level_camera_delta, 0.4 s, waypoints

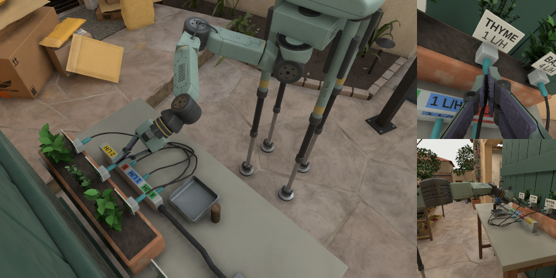R -260 727 501, -79 44 -43, -61 -50 61, 4. Base. Camera 1709, 0 78 62, 100 0 0

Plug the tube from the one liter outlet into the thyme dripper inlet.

R503500503499499501496 B501500500
